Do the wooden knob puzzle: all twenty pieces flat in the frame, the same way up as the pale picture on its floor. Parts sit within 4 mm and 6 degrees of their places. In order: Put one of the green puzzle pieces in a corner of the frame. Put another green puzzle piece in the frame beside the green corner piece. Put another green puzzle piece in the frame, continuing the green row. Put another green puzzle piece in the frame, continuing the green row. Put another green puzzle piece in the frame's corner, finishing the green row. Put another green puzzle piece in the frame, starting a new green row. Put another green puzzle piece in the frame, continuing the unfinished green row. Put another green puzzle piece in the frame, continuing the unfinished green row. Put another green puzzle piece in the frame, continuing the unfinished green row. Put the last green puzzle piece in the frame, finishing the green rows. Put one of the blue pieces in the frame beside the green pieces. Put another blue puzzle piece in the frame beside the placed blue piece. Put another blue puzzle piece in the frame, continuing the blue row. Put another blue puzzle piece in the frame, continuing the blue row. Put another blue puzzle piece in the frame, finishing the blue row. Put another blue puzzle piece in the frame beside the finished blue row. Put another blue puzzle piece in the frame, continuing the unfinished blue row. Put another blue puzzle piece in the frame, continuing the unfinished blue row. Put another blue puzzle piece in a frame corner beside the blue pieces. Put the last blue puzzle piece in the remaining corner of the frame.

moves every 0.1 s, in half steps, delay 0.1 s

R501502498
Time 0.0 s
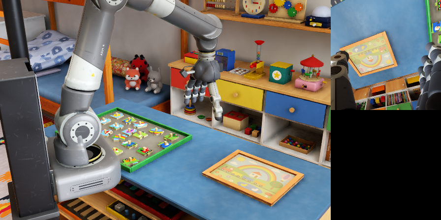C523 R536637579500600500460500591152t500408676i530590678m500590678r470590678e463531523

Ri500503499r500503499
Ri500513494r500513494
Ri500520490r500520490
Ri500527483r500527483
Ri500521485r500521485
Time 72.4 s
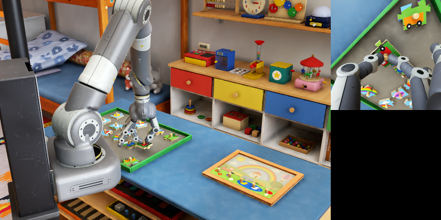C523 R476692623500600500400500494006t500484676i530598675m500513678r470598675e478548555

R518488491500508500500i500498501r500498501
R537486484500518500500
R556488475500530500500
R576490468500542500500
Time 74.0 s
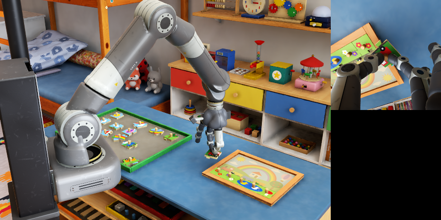C523 R549689592500600500476500597006t500484676i530595677m500513678r470595676e496553540

R546524480500524500500
R528522487499514498500
R513518493499506498500
R503510497
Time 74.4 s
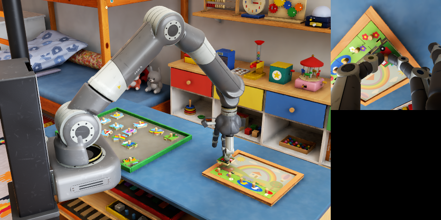C523 R559693587500600500496500600006t500484676i530595677m500513678r470595676e502558540

hold
hold
R500512500
R502522499
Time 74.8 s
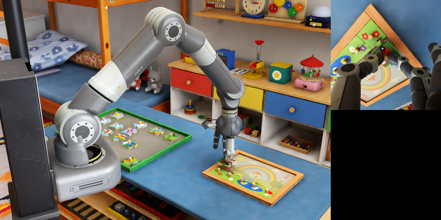C523 R560694587500600500496500600006t500484676i530595677m500513678r470595676e502559541

R501524498
R501518498502502499500
R499516498
R499514498
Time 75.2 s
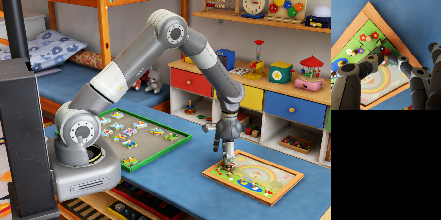C523 R560698587500600500497500600006t500484676i530595677m500513678r470595676e504561541

R499514498
R501512498
hold
R502504499
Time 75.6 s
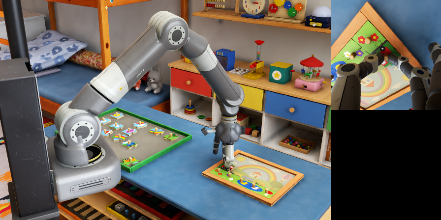C523 R560701587500600500497500600006t500484676i530595677m500513678r470595676e505562542

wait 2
Rt500506498m500490496
R502506499t500499500m500499500
Rt500498500m500501500
R501504498t500497500m500503500
R501502498t500496500m500504500
R501500498t500492500i500508496m500509500r500508496
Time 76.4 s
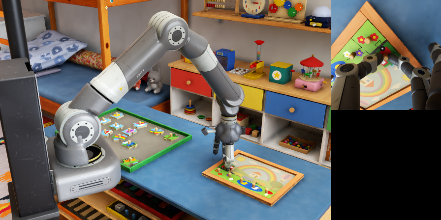C523 R560701587500600500497500600010t500482676i530595677m500516678r470595676e505562542

R500490500t500489500i500517491m500509500r500517491
R496478501500498500500t500493500i500517490r500519489
R484460508500494500500t500497500i500515490m500503500r500516489
R466448519501490502500i500512491r500512491
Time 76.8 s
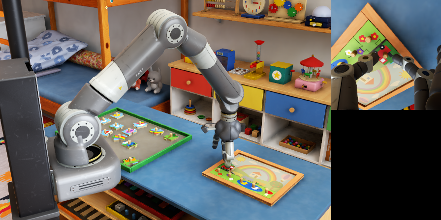C523 R559697588500600500496500600028t500473676i530611668m500525678r470612667e504561541

R438454539500480500500i500511491r500509492
R411474554498472501500r500506495
R395490565498468501500r500503497
R390498568498468501500i500502498
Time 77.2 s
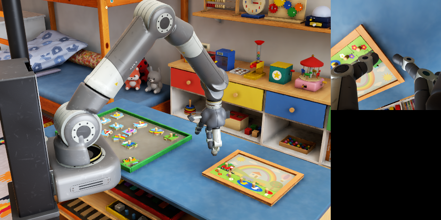C523 R546689596500600500482500598029t500473676i530623659m500525678r470621660e495553542

R386502569501466502500
R388502569501466502500r500504497
R388502569501466502500
R388502569500466500500r500502498
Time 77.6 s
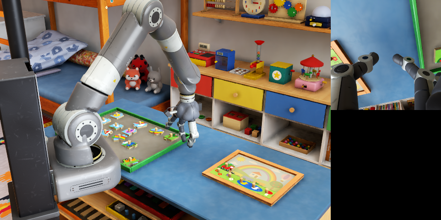C523 R519688614500600500455500589029t500473676i530624657m500525678r470624658e486550549

R386500569500466500500
R386500569501466502500
R388502569501466502500
R388502569500466500500
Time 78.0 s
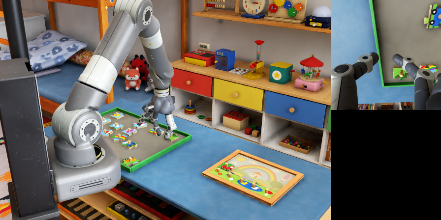C523 R494688630500600500433500574029t500473676i530624657m500525678r470625657e478550557

R386500569502466499500
R386500569502466501500
R388502569501466502500e455536565
R388502569501466502500
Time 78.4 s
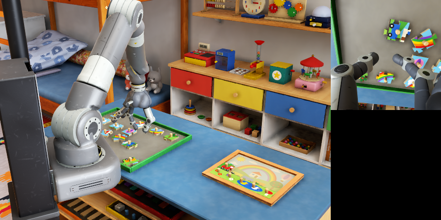C523 R469688646500600500416500554029t500473676i530624657m500525678r470625657e471553567

R386502569502466499500
R388500569502466499500
R388500569500466500500
R388500569501466502500
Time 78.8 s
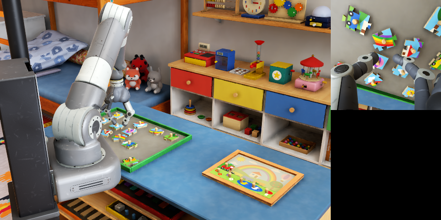C523 R447688660500600500406501534029t500473676i530624657m500525678r470625657e461560579

R389502566502466501500
R396502562502468501500
R405504556502472499500
R421510547502476499500
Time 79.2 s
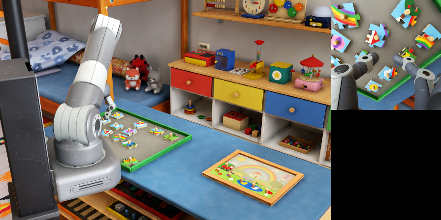C523 R420688678500600499400500506029t500473676i530624657m500525678r470625657e450571590

R441520534502482501500
R459526523502486501500
R476526512
R490520503
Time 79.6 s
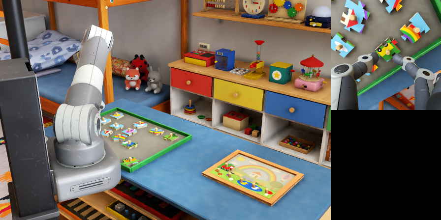C523 R408693686500600499400500493029t500473676i530624657m500525678r470625657e441582597

R499510498502498501500
R501504498
hold
hold
R501508496t500504500m500495500
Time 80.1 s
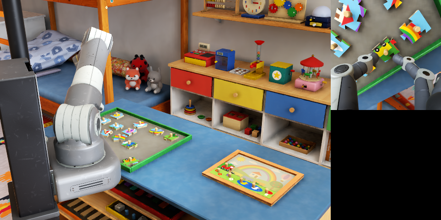C523 R407695686500600500400500492029t500473676i530624657m500525678r470625657e440584598

R501518496t500505500m500494500
R501524498t500505500m500494500
R501524498t500505500m500494500
R501518496t500505500m500494500
